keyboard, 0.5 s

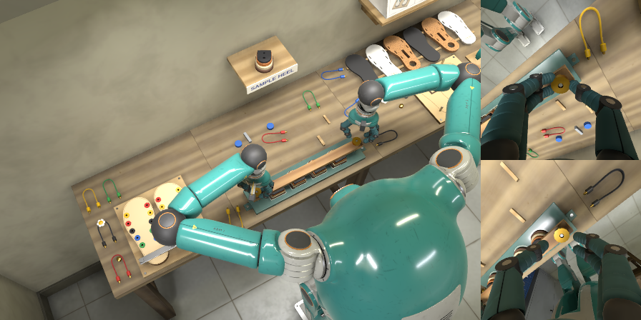R 308 1352 792, 1 100 0, 98 -1 -20, 38, tips 0 -28 146, 12 27 147, -12 27 147. L -26 1385 617, 1 100 0, -98 1 20, 20, tips 0 20 145, 12 -17 146, -12 -17 146. Base. Camera 1475, -5 88 47, 100 6 0

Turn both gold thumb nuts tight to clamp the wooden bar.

R> d2 f12 w2 L> x15
